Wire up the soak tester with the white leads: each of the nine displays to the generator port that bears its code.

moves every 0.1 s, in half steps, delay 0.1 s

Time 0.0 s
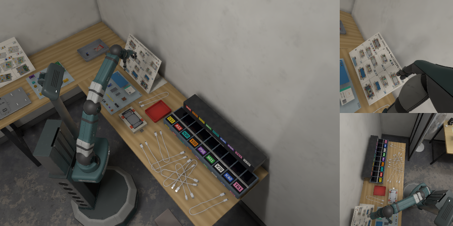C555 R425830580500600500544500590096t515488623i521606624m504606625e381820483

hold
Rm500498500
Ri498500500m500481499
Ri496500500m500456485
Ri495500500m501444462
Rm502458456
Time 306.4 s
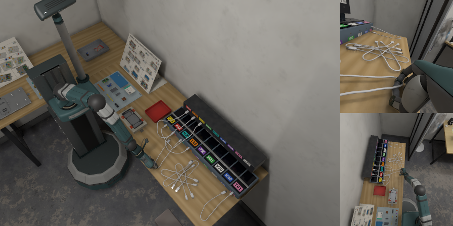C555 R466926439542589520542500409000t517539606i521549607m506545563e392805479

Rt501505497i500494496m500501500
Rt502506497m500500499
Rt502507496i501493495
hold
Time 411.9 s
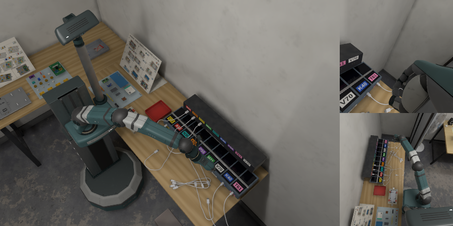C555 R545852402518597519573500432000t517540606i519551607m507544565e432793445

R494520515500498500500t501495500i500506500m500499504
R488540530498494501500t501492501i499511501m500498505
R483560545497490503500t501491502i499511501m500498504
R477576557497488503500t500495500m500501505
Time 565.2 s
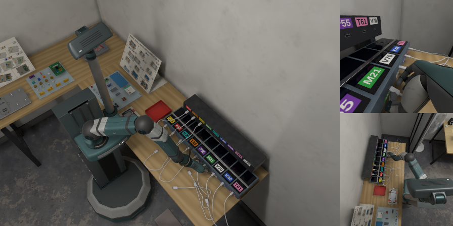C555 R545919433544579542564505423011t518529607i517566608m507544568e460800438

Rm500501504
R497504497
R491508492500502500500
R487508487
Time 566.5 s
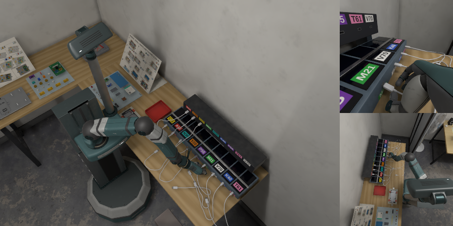C555 R542921431545579541563505422005t518532607i518561608m507544574e460801437

R498498501i501494500
Rt500501500i501495500
Rt500497500i500494500
R500500500i500494500
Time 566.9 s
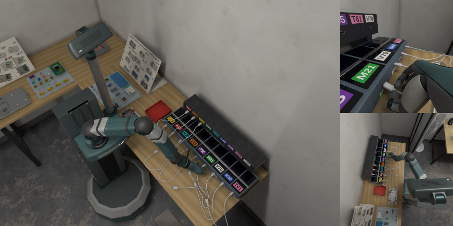C555 R542921431545579542563505422001t518534607i519556608m507544574e460801437

Rt500502498i500497498
Rt501509496i502494495m500500497
Rt501512495i502493494
Rm500500497
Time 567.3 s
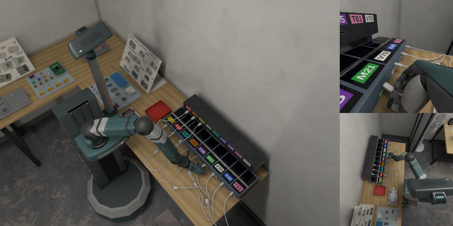C555 R542921431545579541562506422000t518535605i520555608m507544572e460801437

Rt501510495i501489493m500500497
Rt501512494i501487492m500500497
Rt501514493i501485490m500500497
Rt502516491i502483488m500500497
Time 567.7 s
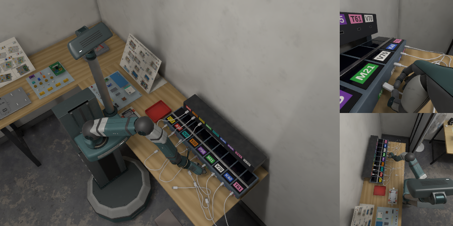C555 R542921431545579541562506422000t517536605i519555609m507544569e460801437

Rt503517490i504481487m500500497
Rt503518489i504480486m500500497
Rm500500497
hold
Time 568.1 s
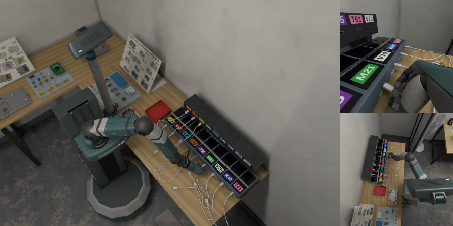C555 R542921431545579541562506422000t517537606i519555609m507544565e460801437

R500500503
R503498503m500501499
R505496503
R510494502
R512494505499498498500
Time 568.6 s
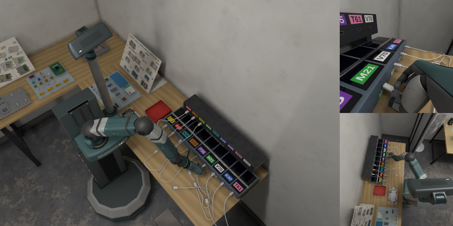C555 R542921431545579542562506422000t517537606i519555609m507545563e460801437

R514496507
R513496510
R514496511500498500500
R514496511
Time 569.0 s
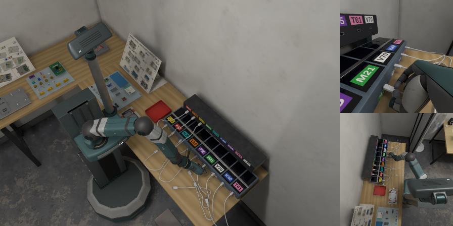C555 R543920431545579542563505422000t515537605i518555609m507545563e460801437

hold
R513498510
hold
hold
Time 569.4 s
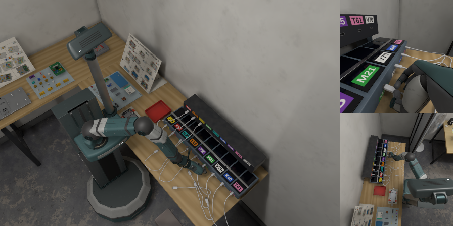C555 R543920431545579542563506422000t514537605i518555610m507545563e460801437

R512498508
R509498505t505511494i503487490m500499503
R507498502t504501499i500500496m500498507
R503498500499500498500t504493501i499508498m500499507
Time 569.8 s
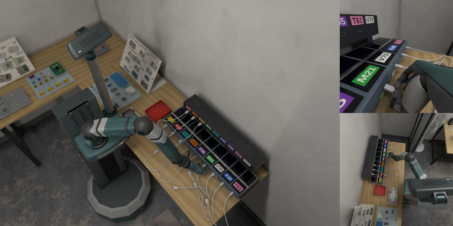C555 R543920431545579542563506422000t514537605i518555610m507545563e460801437

R500498497501502494500t504492502i499509499
R499498496501504489500t505490503i499509500
R499500496501504486500t504493503i499504500m499500502
R499500496501504486500t504495502i500501500m499500504
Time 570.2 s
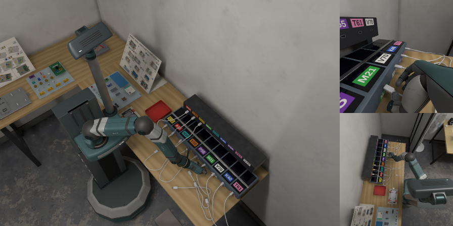C555 R543920431548577541562503422009t516530605i518564608m507544570e460801437

R500500497502504490500
Rt502499501i500499500m500500502
Rt501501500
R501498502t501502500
